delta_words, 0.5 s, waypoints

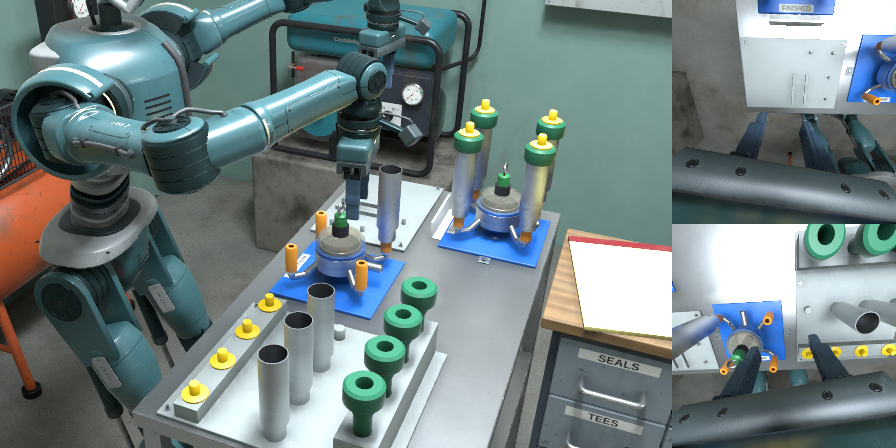R 45 555 1048, 1 100 1, -22 1 -97, 62. L 103 510 1486, 1 100 -1, -56 -1 -83, 42. Base. Camera 783, 1 49 87, 100 -2 0

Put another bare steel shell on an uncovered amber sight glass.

R left 54 down 70 near 133 cw 1 L right 0
